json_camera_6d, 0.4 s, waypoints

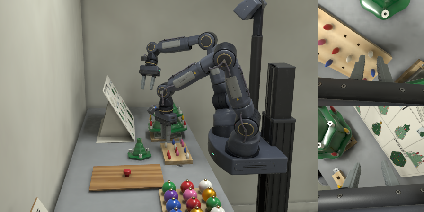R -67 -103 2189, -17 98 -13, -91 -10 41, 42. L 31 145 1822, 0 97 26, -57 -21 79, 24. Base. Camera 1524, 0 -97 -26
{"right": {"position": [-0.067, -0.103, 2.189], "rotation": [-0.384, -0.182, -0.905, -0.908, -0.104, 0.406], "gripper": 0.042}, "left": {"position": [0.031, 0.145, 1.822], "rotation": [-0.818, 0.151, -0.554, -0.575, -0.209, 0.791], "gripper": 0.024}, "base": [0.000, 0.000, 0.000]}

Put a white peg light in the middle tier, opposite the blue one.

{"right": {"position": [-0.067, -0.103, 2.189], "rotation": [-0.384, -0.182, -0.905, -0.908, -0.104, 0.406], "gripper": 0.042}, "left": {"position": [0.032, 0.177, 1.829], "rotation": [-0.818, 0.150, -0.555, -0.575, -0.207, 0.792], "gripper": 0.024}, "base": [0.000, 0.000, 0.000]}
